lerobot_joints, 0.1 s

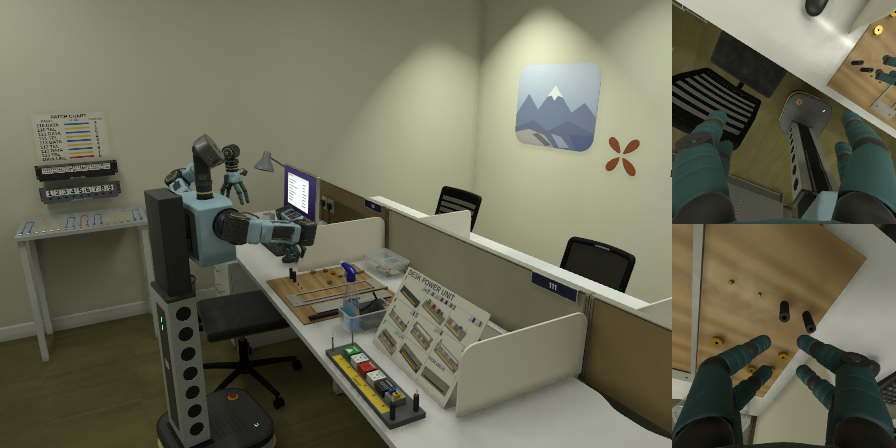R joints 77 7 -87 87 64 -84 -26, 476 68 879, 23 6 -97, -27 96 0, 25, tips 19 -21 131, 19 21 131, -19 21 131, -19 -21 131. L joints 152 83 -114 126 -61 115 -22, 310 324 1126, 0 1 -100, 34 -94 -1, 112, tips 19 66 131, 19 -66 131, -19 -66 131, -19 66 131. Torso joints 672. Base. Camera -603 -1815 1672, 55 79 -28, 82 -57 -2
{"right_j1.pos": 76.6, "right_j2.pos": 7.0, "right_j3.pos": -87.0, "right_j4.pos": 86.8, "right_j5.pos": 63.8, "right_j6.pos": -84.3, "right_j7.pos": -25.9, "right_grip.pos": 23, "right_thumb_x.pos": 18.7, "right_thumb_y.pos": -20.6, "right_thumb_z.pos": 130.9, "right_index_x.pos": 18.6, "right_index_y.pos": 20.9, "right_index_z.pos": 131.1, "right_middle_x.pos": -18.6, "right_middle_y.pos": 21.2, "right_middle_z.pos": 130.9, "right_ring_x.pos": -18.6, "right_ring_y.pos": -20.9, "right_ring_z.pos": 130.8, "left_j1.pos": 151.5, "left_j2.pos": 83.0, "left_j3.pos": -114.0, "left_j4.pos": 126.3, "left_j5.pos": -61.3, "left_j6.pos": 115.2, "left_j7.pos": -21.9, "left_grip.pos": 100, "left_thumb_x.pos": 18.6, "left_thumb_y.pos": 66.1, "left_thumb_z.pos": 131.1, "left_index_x.pos": 18.6, "left_index_y.pos": -66.1, "left_index_z.pos": 131.0, "left_middle_x.pos": -18.6, "left_middle_y.pos": -66.1, "left_middle_z.pos": 131.0, "left_ring_x.pos": -18.6, "left_ring_y.pos": 66.1, "left_ring_z.pos": 131.0, "t1.pos": 672.0, "forward.pos": 0.0, "left.pos": 0.0, "turn_left.pos": 0.0}

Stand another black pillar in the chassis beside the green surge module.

{"right_j1.pos": 74.5, "right_j2.pos": -2.1, "right_j3.pos": -88.7, "right_j4.pos": 74.3, "right_j5.pos": 61.8, "right_j6.pos": -79.3, "right_j7.pos": -31.8, "right_grip.pos": 23, "right_thumb_x.pos": 18.3, "right_thumb_y.pos": -20.8, "right_thumb_z.pos": 130.8, "right_index_x.pos": 18.6, "right_index_y.pos": 20.7, "right_index_z.pos": 131.0, "right_middle_x.pos": -18.6, "right_middle_y.pos": 20.4, "right_middle_z.pos": 130.8, "right_ring_x.pos": -18.6, "right_ring_y.pos": -20.9, "right_ring_z.pos": 130.7, "left_j1.pos": 151.5, "left_j2.pos": 83.0, "left_j3.pos": -114.0, "left_j4.pos": 126.3, "left_j5.pos": -61.1, "left_j6.pos": 115.2, "left_j7.pos": -21.8, "left_grip.pos": 100, "left_thumb_x.pos": 18.6, "left_thumb_y.pos": 66.1, "left_thumb_z.pos": 131.0, "left_index_x.pos": 18.6, "left_index_y.pos": -66.1, "left_index_z.pos": 131.0, "left_middle_x.pos": -18.6, "left_middle_y.pos": -66.1, "left_middle_z.pos": 131.0, "left_ring_x.pos": -18.6, "left_ring_y.pos": 66.1, "left_ring_z.pos": 131.0, "t1.pos": 672.0, "forward.pos": 0.1, "left.pos": -0.2, "turn_left.pos": 0.0}
